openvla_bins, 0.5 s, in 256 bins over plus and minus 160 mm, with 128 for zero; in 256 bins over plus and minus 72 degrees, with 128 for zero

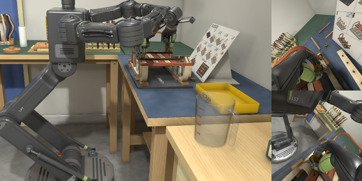R 26 -178 1413, -3 94 33, -54 -30 79, 21, tips 14 29 124, 24 65 125, 7 65 125, -10 40 65, -22 39 59. L 196 -235 1601, -5 94 33, 5 33 -94, 21, tips 15 -28 125, 24 -64 125, 6 -65 126, -10 -40 66, -21 -39 59. Base. Camera 1264, 4 -94 -33

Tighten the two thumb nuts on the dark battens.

127 128 128 124 205 155 12 128 134 127 127 123 127 128 123 127 128 128 125 128 128 125 127 128 129 125 205 154 13 128 122 127 128 131 127 128 132 127 128 128 124 128 128 125 128 128 128
